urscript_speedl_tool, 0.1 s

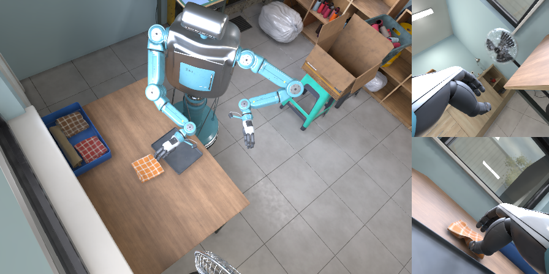R -48 1450 660, -47 79 -39, -61 -61 -50, 35, tips 15 22 124, 21 72 125, 4 72 125. L 423 1391 741, 12 77 -63, -14 64 75, 28, tips 15 -25 125, 21 -68 125, 4 -68 125. Base. Camera 1505, 12 87 48, 99 -13 0

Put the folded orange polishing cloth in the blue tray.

speedl(in_tool([0.003, 0.036, 0.022, 0.47, -0.03, 0.01]), a=5) # right
rq_move(161) # right
set_thumb([0.000, 0.000, 0.000]) # right
set_index([0.000, 0.000, 0.000]) # right
set_middle([0.000, 0.000, 0.000]) # right
speedl(in_tool([0.000, 0.000, 0.000, 0.00, 0.00, 0.00]), a=5) # left
rq_move(180) # left
set_thumb([0.000, 0.000, 0.000]) # left
set_index([0.000, 0.000, 0.000]) # left
set_middle([0.000, 0.000, 0.000]) # left
set_base([0.000, 0.000, 0.00])
